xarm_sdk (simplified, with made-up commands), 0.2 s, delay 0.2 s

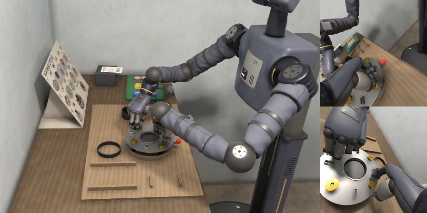R 528 -107 927, 0 0 -100, 78 63 0, 19, tips 7 31 123, 24 64 125, 7 66 125, -10 40 58, -22 40 52. L 451 29 927, 0 0 -100, 38 93 0, 0, tips 17 -46 120, 23 -57 124, 6 -55 122, -10 -42 57, -22 -41 52. Base. Camera 798 1145 1732, -24 -84 -48, -97 24 5
right.set_servo_cartesian([527.6, -107.1, 926.8, -180.0, 0.0, 129.2])
right.set_gripper_position(170)
right.move_thumb(7.5, 30.8, 123.5)
right.move_index(24.1, 64.4, 124.9)
right.move_middle(7.0, 65.7, 125.4)
right.move_ring(-9.7, 40.3, 57.7)
right.move_little(-21.9, 40.4, 52.3)
left.set_servo_cartesian([450.8, 29.1, 926.7, -179.9, 0.0, 157.9])
left.set_gripper_position(0)
left.move_thumb(17.2, -45.9, 120.1)
left.move_index(22.8, -56.5, 123.6)
left.move_middle(5.9, -54.8, 122.0)
left.move_ring(-9.7, -42.3, 57.1)
left.move_little(-22.1, -41.2, 51.5)
base.move(0.0, 0.0, 0.0)

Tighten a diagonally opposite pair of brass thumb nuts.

right.set_servo_cartesian([527.4, -107.1, 926.9, -180.0, 0.0, 129.0])
right.set_gripper_position(140)
right.move_thumb(8.2, 32.5, 122.9)
right.move_index(23.2, 62.0, 124.5)
right.move_middle(7.1, 65.5, 125.3)
right.move_ring(-10.4, 40.9, 57.3)
right.move_little(-21.7, 40.4, 52.3)
left.set_servo_cartesian([450.3, 29.1, 927.5, -179.8, 0.0, 168.5])
left.set_gripper_position(193)
left.move_thumb(15.0, -26.8, 124.5)
left.move_index(23.8, -63.5, 125.5)
left.move_middle(6.4, -63.6, 125.1)
left.move_ring(-9.7, -40.0, 64.9)
left.move_little(-21.1, -39.3, 56.5)
